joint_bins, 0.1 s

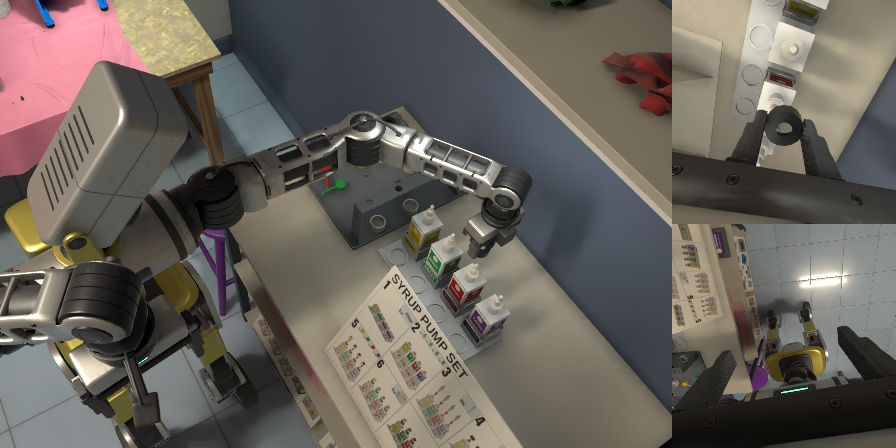R joints 161 3 -124 63 -18 107 -131, 340 -25 586, 0 0 -100, 0 -100 0, 110. L joints 96 84 -91 62 88 -95 154, 361 640 233, -1 0 -100, 8 100 0, 37. Torso joints 479. Base. Camera 642 -20 1302, -40 36 -84, 62 78 4

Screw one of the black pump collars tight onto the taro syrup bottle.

128 129 128 133 128 125 129 255 129 112 121 110 132 131 124 62 131 128 128 128
